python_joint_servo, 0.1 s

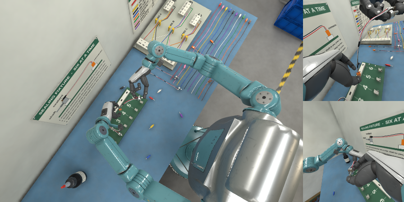R joints 58 24 -31 79 100 -78 17, 509 -55 293, -55 67 -49, 78 63 -2, 9, tips 15 31 124, 15 64 125, 7 45 63. L joints 62 9 -32 61 63 -77 -11, 594 41 172, -25 -27 -93, -72 70 -1, 14, tips 15 -26 124, 15 -67 126, 7 -44 74. Torso joints 330. Base. Camera 369 89 1139, 10 -17 -98, -87 -49 0
right.servo_j([1.020, 0.423, -0.544, 1.380, 1.746, -1.369, 0.296])
right.gripper.move(0.009)
right.move_thumb(0.015, 0.031, 0.124)
right.move_index(0.015, 0.064, 0.125)
right.move_middle(0.007, 0.045, 0.063)
left.servo_j([1.089, 0.157, -0.563, 1.068, 1.095, -1.348, -0.199])
left.gripper.move(0.014)
left.move_thumb(0.015, -0.026, 0.124)
left.move_index(0.015, -0.067, 0.126)
left.move_middle(0.007, -0.044, 0.074)
torso.move(0.330)
base.move(0.000, 0.000, 0.000)

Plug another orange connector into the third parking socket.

right.servo_j([1.020, 0.423, -0.544, 1.381, 1.745, -1.368, 0.297])
right.gripper.move(0.000)
right.move_thumb(0.015, 0.035, 0.123)
right.move_index(0.016, 0.058, 0.123)
left.servo_j([1.041, 0.171, -0.565, 1.120, 1.084, -1.327, -0.185])
left.move_thumb(0.015, -0.027, 0.124)
left.move_index(0.015, -0.066, 0.125)
